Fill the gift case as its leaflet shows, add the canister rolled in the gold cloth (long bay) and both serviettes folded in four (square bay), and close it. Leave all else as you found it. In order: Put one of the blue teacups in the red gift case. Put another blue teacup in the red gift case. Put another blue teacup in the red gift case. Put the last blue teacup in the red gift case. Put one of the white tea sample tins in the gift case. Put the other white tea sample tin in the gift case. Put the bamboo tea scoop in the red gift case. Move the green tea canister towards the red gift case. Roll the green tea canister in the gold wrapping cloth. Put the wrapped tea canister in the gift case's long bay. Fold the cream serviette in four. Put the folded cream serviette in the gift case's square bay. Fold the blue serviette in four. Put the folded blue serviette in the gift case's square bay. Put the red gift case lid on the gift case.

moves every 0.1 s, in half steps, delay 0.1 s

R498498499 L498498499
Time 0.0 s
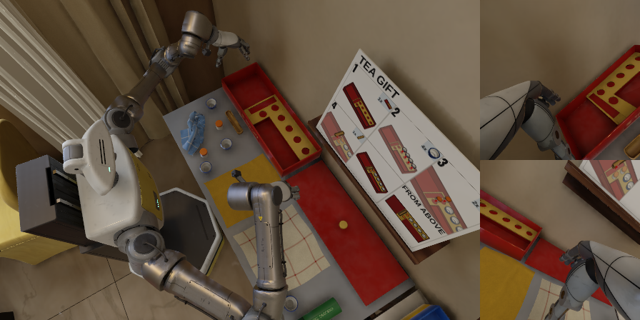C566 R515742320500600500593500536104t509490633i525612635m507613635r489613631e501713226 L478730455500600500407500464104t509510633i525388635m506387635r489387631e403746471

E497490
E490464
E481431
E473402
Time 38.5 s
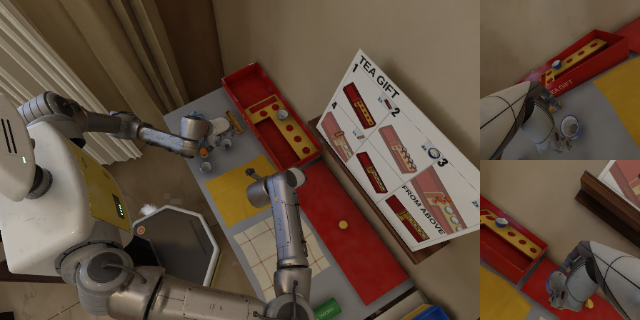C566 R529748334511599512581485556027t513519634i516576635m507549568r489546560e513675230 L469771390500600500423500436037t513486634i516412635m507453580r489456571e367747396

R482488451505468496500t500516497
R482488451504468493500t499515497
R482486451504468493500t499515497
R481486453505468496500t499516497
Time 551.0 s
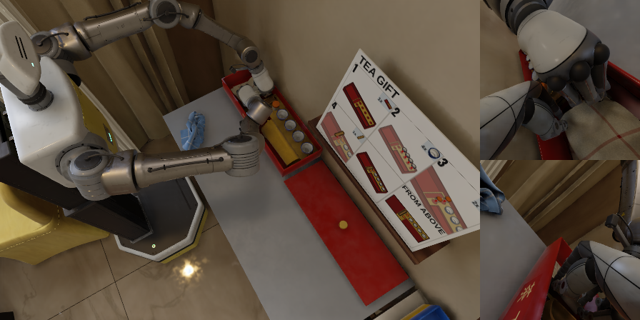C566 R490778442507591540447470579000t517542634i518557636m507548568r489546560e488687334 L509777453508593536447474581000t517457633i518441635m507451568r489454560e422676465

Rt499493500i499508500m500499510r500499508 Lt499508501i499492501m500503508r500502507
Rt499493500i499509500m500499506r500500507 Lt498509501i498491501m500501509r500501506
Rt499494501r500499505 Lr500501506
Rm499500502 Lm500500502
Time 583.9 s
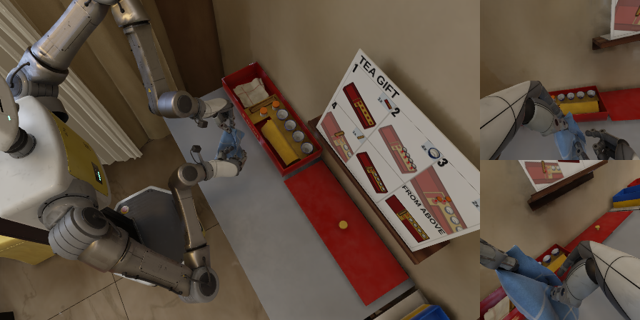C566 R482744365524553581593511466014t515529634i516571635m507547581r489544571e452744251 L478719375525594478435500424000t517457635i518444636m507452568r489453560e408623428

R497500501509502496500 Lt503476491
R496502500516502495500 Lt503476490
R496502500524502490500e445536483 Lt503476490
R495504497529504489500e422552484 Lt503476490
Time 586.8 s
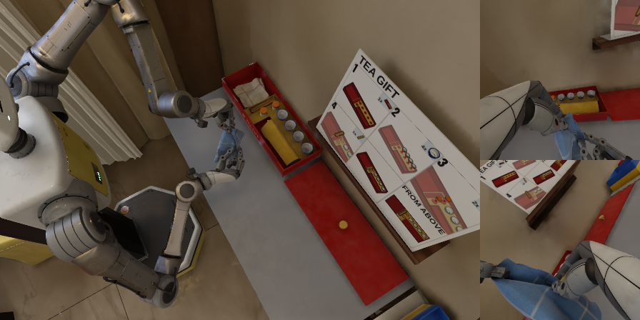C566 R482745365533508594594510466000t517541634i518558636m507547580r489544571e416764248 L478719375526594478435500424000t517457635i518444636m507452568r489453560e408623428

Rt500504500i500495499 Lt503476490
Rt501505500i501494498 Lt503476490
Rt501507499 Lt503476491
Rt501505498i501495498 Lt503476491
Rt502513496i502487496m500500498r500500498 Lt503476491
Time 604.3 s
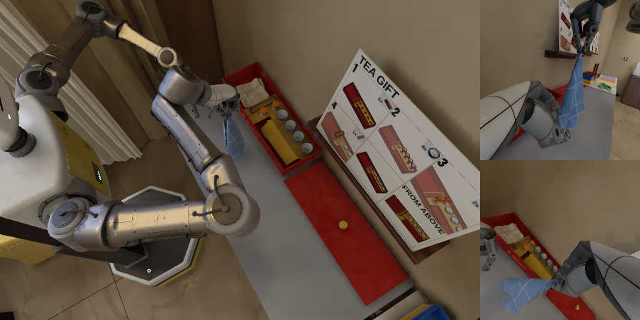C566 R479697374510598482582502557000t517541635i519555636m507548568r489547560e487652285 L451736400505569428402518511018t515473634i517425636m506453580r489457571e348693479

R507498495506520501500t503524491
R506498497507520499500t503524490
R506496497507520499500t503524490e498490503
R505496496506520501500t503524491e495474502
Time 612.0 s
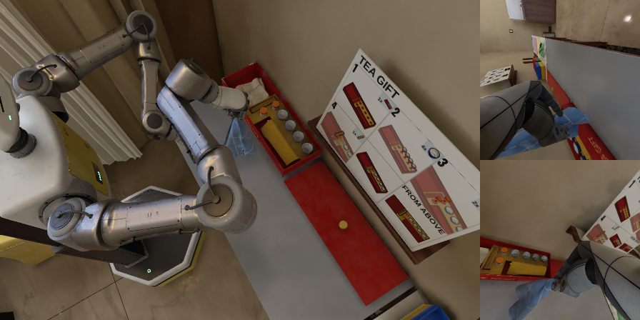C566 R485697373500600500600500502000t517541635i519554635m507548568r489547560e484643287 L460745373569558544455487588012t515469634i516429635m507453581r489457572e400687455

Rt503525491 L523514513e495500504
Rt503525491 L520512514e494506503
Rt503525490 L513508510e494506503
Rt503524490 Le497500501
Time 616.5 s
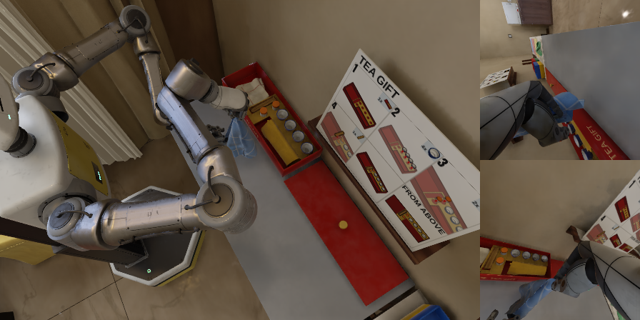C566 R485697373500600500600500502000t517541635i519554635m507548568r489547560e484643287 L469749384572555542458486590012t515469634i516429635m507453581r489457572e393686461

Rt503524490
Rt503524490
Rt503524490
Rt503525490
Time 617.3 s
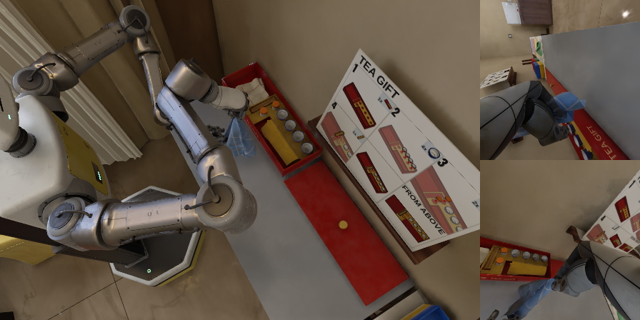C566 R485697373500600500600500502000t517542635i519554635m507548568r489547560e484643287 L469749384572555542458487590007t516466634i517433636m507453581r489457572e394685460

Rt503524490 L503500495t501496500i501505500
Rt503524490 L503498495i501505500
Rt503525490 L504498493t501497500i501506500
Rt503525491 Lt500497500i500505500
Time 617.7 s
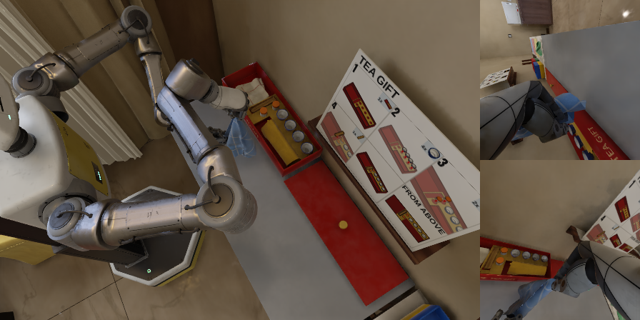C566 R485697373500600500600500502000t517541635i519554635m507548568r489547560e484643287 L470750383572555542458486590000t516462634i518439636m507453581r489457572e395685459

Rt503525491 L500498496t500496500i500506500
Rt503525490 L500498496i501506499
Rt503524490 Lt501496501i501506499
Rt503524490 Lt501496500
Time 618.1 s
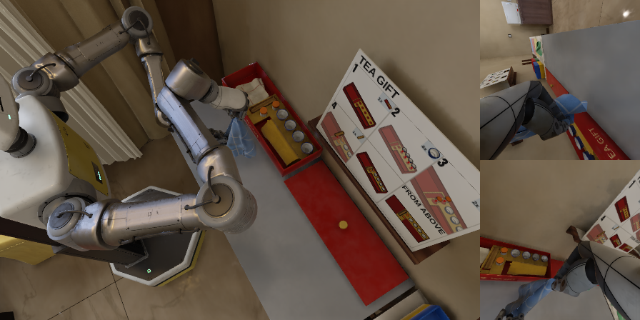C566 R485697373500600500600500502000t517542635i519554635m507548568r489547560e484643287 L470750382572555542458486590000t517460634i518444636m507453581r489457572e396686459

Rt503524490 Lt501494500i501505499
Rt503525490 Lt501495499i500503499
Rt503525491 Lt502488496i502511496m500500498r500500498
Rt503525491 Lt502481492i503519492m500500496r500500497
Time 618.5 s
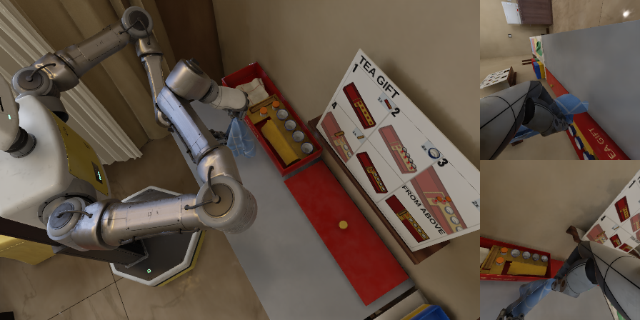C566 R485697373500600500600500502000t517541635i519554635m507548568r489547560e484643287 L470750382572555542458486590000t517458635i518443636m507453581r489457572e396686459

Rt503525490 Lt503477491i504523490r500500497
Rt503524490 Lt503477491m500500497r500500497
Rt503524490 Lt502477491m500500497r500500497
Rt503524490 Lt502477491m500500497r500500497
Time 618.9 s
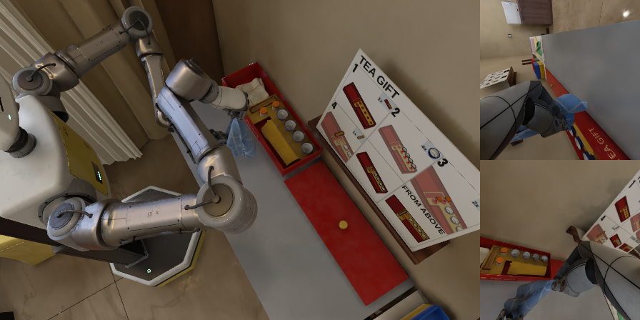C566 R485697373500600500600500502000t517541635i519554635m507548568r489547560e484643287 L471750382572555542458486590000t517458635i519444636m507453576r489457567e396686459

Rt503525490 Lt503477491m500500497r500500497
Rt503525491 Lt503477491m500500497r500499497
Rt503525491 Lt503477491m500500497r500499497
Rt503525490 Lt503477491m500500497r500499497
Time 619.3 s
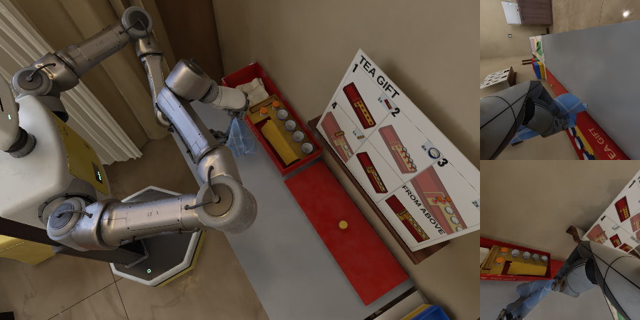C566 R485697373500600500600500502000t517541635i519554635m507548568r489547560e484643287 L470750382572555542458486590000t517458635i519444636m507453572r489456563e396686459

Rt503524490 Lt503477491m500500497
Rt503524490 Lt503477491m500499498r500499498
Rt503524490 Lt503477491m500499498r500498499
Rt503525490 Lt503477491m500498499
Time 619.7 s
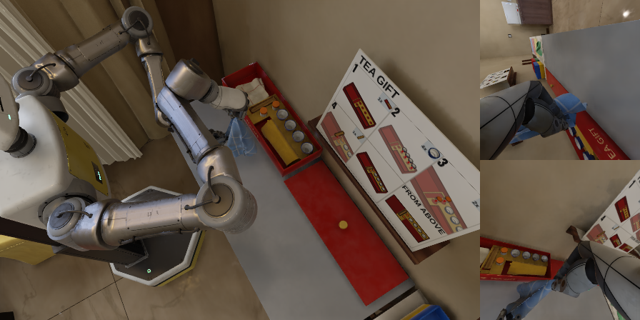C566 R485697373500600500600500502000t517541635i519554635m507548568r489547560e484643287 L470750382572555542458486590000t517458635i519444636m507453569r489455561e396686459

Rt503525491 Lt503477491
Rt503525491 Lt503477491
Rt503525490 Lt503477491
Rt503524490 Lt503477491
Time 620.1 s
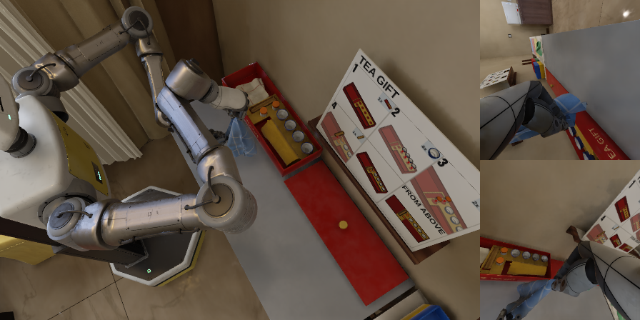C566 R485697373500600500600500502000t517541635i519554635m507548568r489547560e484643287 L470750382572555542458486590000t517458635i519444636m507451568r489453561e396686459

Rt503524490 Lt503477491
R497498498500498500500t503524490 L497498501499500502500t503477491
R496498495500496500500t503525490 L496494500500504504500t503477491
R493498492502492501500t503525491 L492490498498510508500t503477491
R492498486503488502500t503525491 L489488499495514513500t503477491
R489498482502486501500t503525490 L488486500494516515500t503477491
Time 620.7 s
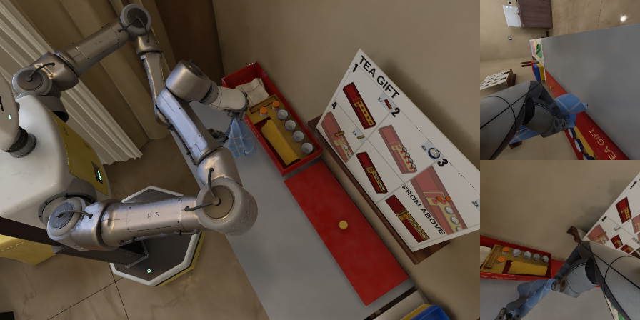C566 R484697373500600500600500506000t517541635i519554635m507548568r489547560e484643285 L470749382572557539462486591000t517458635i519444636m507451568r489453561e395683460

R490498481501486503500t503524490 L488484500494518515500t503477491
R491498479503486504500t503524490 L487482502494518515500t503477491
R493498480503484504500t503524490 L487482502493518517500t503477491
R493498480501484503500t503525490e497500464 L487482502495518518500t503477491
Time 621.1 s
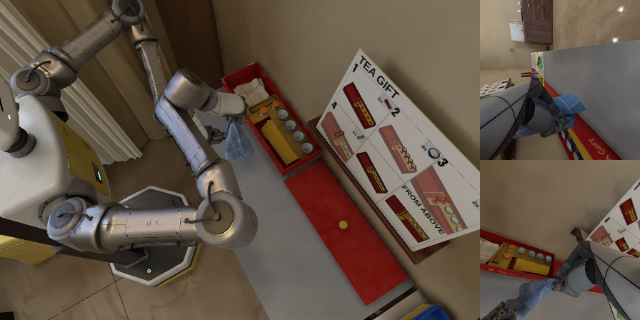C566 R483697369498600502599502516000t517541635i519554635m507548568r489547560e484644278 L467746382570566528475486596000t517458635i519444636m507451568r489453561e392673463

R491498479503486504500t503525491 L487480502495518518500t503477491
R491498479503486504500t503525491 L487480502493518517500t503477491
R493498475503484502500t503525490 L489480503493516517500t503477491
R493498475501484503500t503524490 L489480503496518516500t503477491
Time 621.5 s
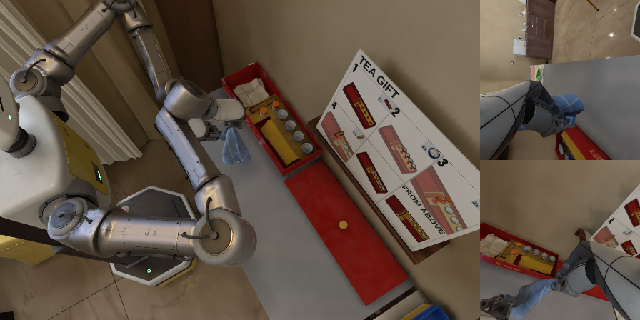C566 R481697365495600503596504528000t517541635i519554635m507548568r489547560e483644269 L465743381564576515490488599000t517458635i518444636m507451568r489453561e390660464

R493498475501484503500t503524490 L487480502497518517500t503477491
R493500475502482505500t503524490 L486478504498518515500t503477491
R497502473502480505500t503525490 L486476504499520513500t503477491
R498506471502480505500t503525491 L485476506502522513500t503477491
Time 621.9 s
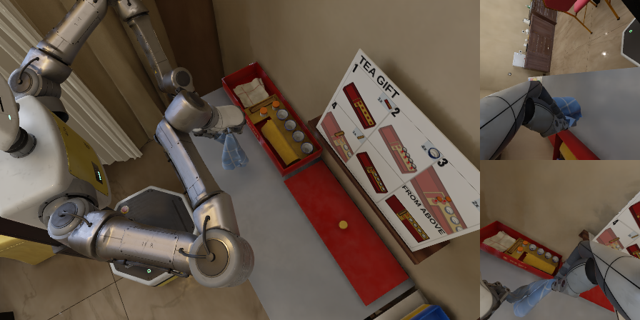C566 R480697360493600503592506540000t517541635i519554635m507548568r489547560e482645260 L462739382556582505505491599000t517458635i518443636m507451568r489453561e391646460

R496508470501480507500t503525491 L485476506504522514500t503478491
R497512469501480507500t503525490 L485474506505522512500t503478491
R497512469502480505500t503524490 L485472506505520512500t503478491
R497514469502480505500t503524490 L484472507504520514500t503478491
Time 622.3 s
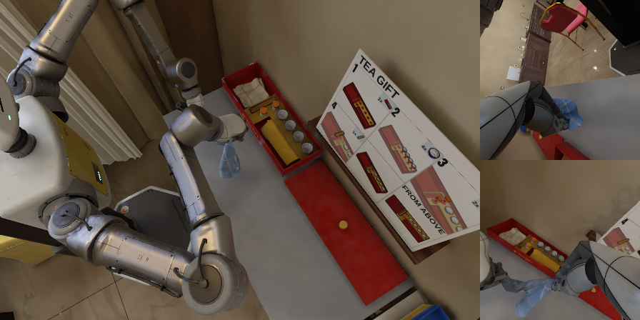C566 R480699353488599502584509553000t517541635i519554635m507548568r489547560e479647249 L459734383549587498522490597000t517457635i518443636m507451568r489453561e392629451

R497516469501480507500t503525490 L484474507504522514500t503478491
R497518469501480507500t503525491 L485474506504522514500t502478491
R496518470500480504500t503525491 L486474501505520512500t502478491e512476466
R493518471500478504500t503525490 L487476499505518512500t502478491e510488478
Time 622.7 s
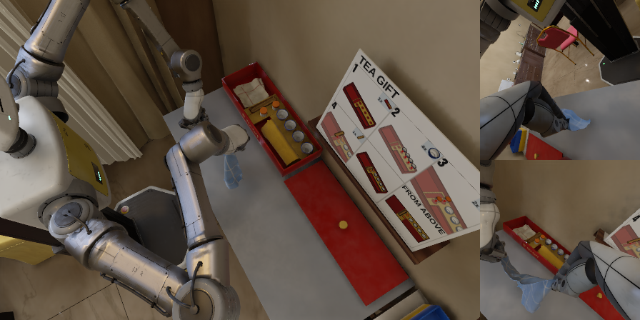C566 R480703346483599500575513565000t517541635i519554635m507548568r489547560e475649239 L456728384541591492538491592000t517457635i518443636m507451568r489453561e394618441

R492520473499478506500t503524490 L485478498505518512500t502478491e512492479
R492524473499478506500t503524490 L486476497505518512500t502478491e511492481
R493528471499476506500t503524490 L484476496507516513500t502478491e511496485
R491530472497476505500t503525490 L484478496507516513500t502478491e511500488
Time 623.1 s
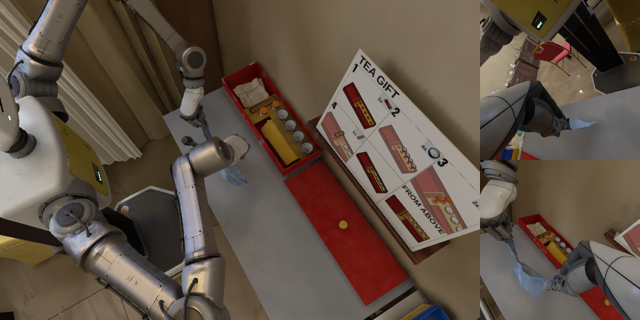C566 R479708340480598496562516577000t517541635i519554635m507548568r489547560e471651232 L453723383532594490550492586000t517457635i518443636m507451568r489453561e395615437

R491534472497478505500t503525491 L485478494505516512500t502478491e510502490
R491532475499478506500t503525491 L485480494506514510500t502478491e509504492
R493526480499482506500t503525491 L487484495505512507500t502478491e510504494
R493516487498490503500t503524490 L490488497503508506500t502478491e509504496
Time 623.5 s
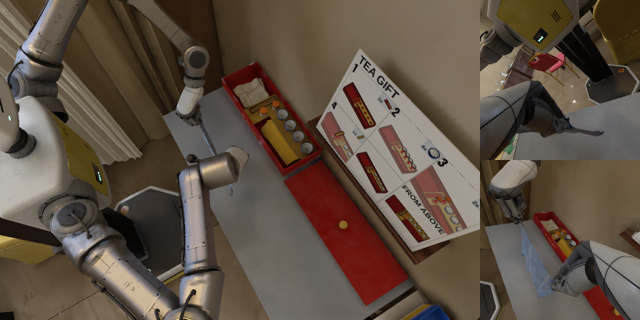C566 R477716333476597491546519587000t517542635i519554635m507548568r489547560e468652227 L449718382522597492561492579000t517457635i518443636m507451568r489453561e396614435

R494508494t503524490 Lt502478491e506504497
R496502500500498500500t503524490 Lt502478492
R497498501t503524490 Lt502478492
Rt503525490 Lt502478491
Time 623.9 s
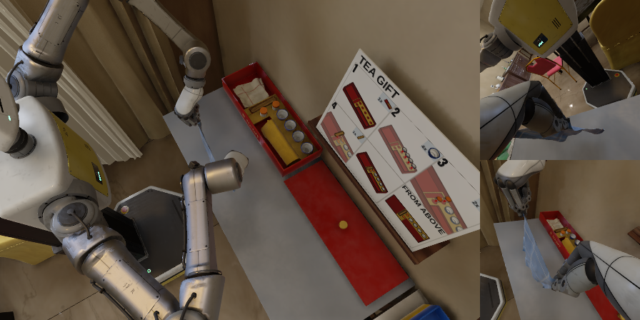C566 R477718331475596490542520588000t517541635i519554635m507548568r489547560e468653226 L448717381520598492563493577000t517457635i518443636m507451568r489453561e397614434

Rt503525490 Lt502478491
Rt503525491 Lt502479491
Rt503525491 Lt502479491
Rt503525490 Lt502478491
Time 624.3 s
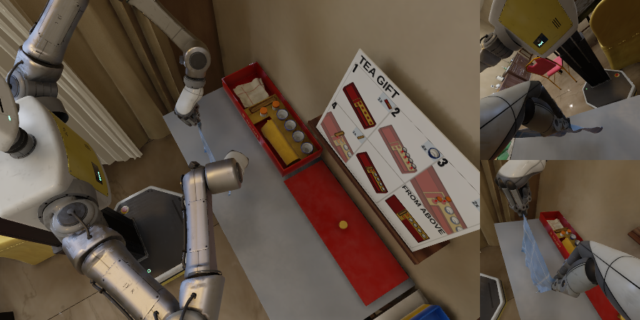C566 R477717331476596490542520588000t517541635i519554635m507548568r489547560e467653226 L449717381520598492563493577000t517457635i518443636m507451568r489453561e397614434

Rt503524490 Lt502478492
Rt503524490 Lt502478492
Rt503524490 Lt502478491
Rt503525490 Lt502479491
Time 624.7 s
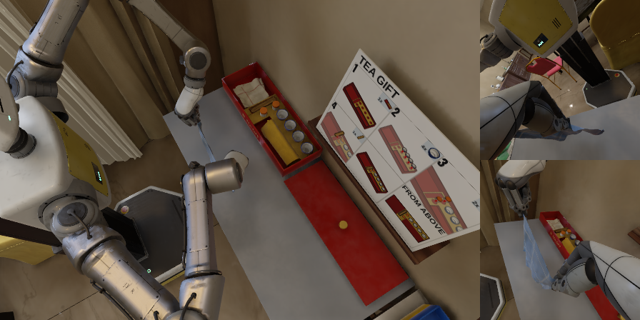C566 R477717331476596490542520588000t517541635i519554635m507548568r489547560e467653226 L449717381520598492563493577000t517456635i518442636m507451568r489453561e397614434

Rt503525490 Lt502479491
Rt503525490 Lt502479491
Rt503525490 Lt502478492
Rt503525490 Lt502478492
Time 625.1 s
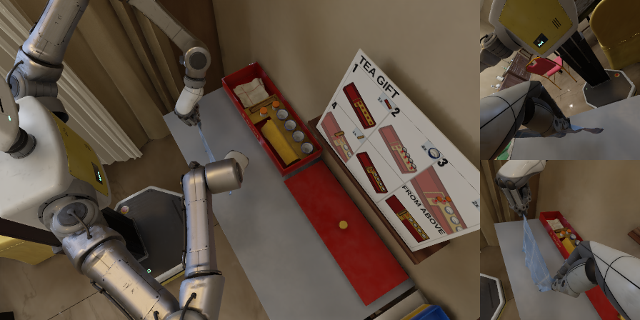C566 R477717331476596490542520588000t517541635i519554635m507548568r489547560e467653226 L449717381520598492563493577000t517457635i518443636m507451568r489453561e397614434

Rt503525490 Lt502478492
Rt503525490 Lt502479491
Rt503525490 Lt502479491
Rt503525490 Lt502479491
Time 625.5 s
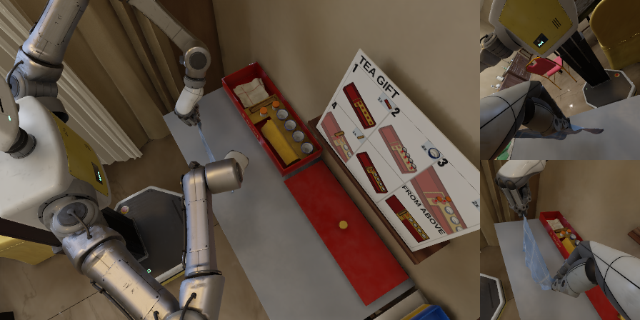C566 R477717331476596490542520588000t517541635i519554635m507548568r489547560e467653226 L449717381520598492563493577000t517456635i518442636m507451568r489453561e397614434

Rt503525490 Lt502478491
Rt503525490 Lt502478492
Rt503525490 Lt502478492
Rt503525490 Lt502478491
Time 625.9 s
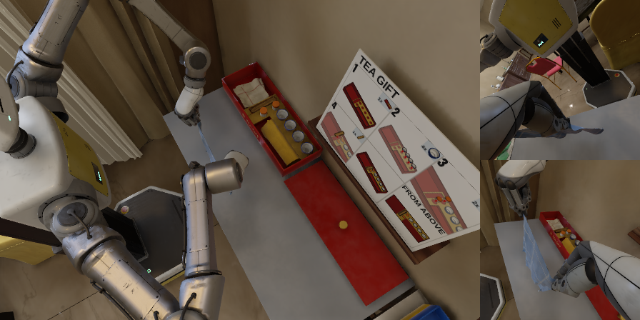C566 R477717331476596490542520588000t517541635i519554635m507548568r489547560e467653226 L449717381520598492563493577000t517457635i518443636m507451568r489453561e397614434

R501504503501502498500t503525490 L501504503t502479491
R506512506501506498500t503525490 L505512507t502479491e510526515
R514522508504508497500t503525490 L512522511498500499500t502479491e514540524
R519526511505512496500t503525490 L516528516t502478491e516546525
